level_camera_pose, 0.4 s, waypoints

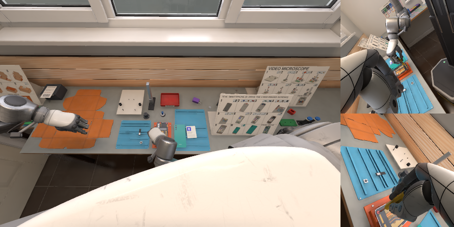R -86 716 235, 1 100 8, -57 -6 82, 4, tips 17 38 133, 26 59 135, 8 58 135, -11 38 70. L -406 556 219, 17 98 0, -98 17 0, 0, tips 23 -48 87, 19 -52 135, 6 -47 80, -11 -44 71. Base. Head -18 60. Camera 828, 0 87 50, 100 0 0
R479679309501600508443494582004t500500500i500500500m500500500r500500500 L398639305517598500402517500000t500500500i500500500m500500500r500500500 B500500500 E500500

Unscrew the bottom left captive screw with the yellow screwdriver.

R479680309499600509427494568000t503517494i498491496m499490495 Li499500500 E501500
